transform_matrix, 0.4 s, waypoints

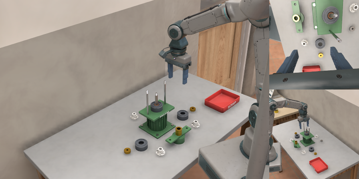R 431 183 1052, 0 0 -100, 92 38 0, 72. Camera -646 733 1719, 82 -26 -51, -34 -94 -6
matrix: -0.383 0.924 0.001 0.431 0.924 0.383 0.001 0.183 0.001 0.002 -1.000 1.052; gripper: 0.072

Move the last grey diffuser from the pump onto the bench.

matrix: -0.383 0.924 0.001 0.459 0.924 0.383 0.000 0.257 0.000 0.001 -1.000 1.028
